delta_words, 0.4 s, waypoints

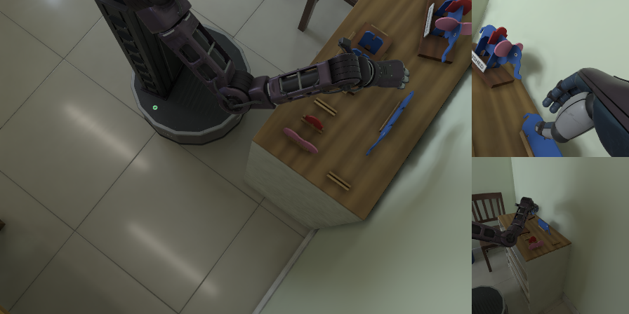R 394 977 414, 34 93 14, 93 -35 7, 21, tips 12 23 104, 18 56 105, 4 56 105, -11 57 102, -23 58 92. Base. Camera 1948, 1 98 21, 100 -1 0

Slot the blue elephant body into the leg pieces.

R right 29 down 6 near 49 tipaway 22 cw 15 tipleft 3 open 1t500500500i500500500m500500500r500500500l500500500 B500500500
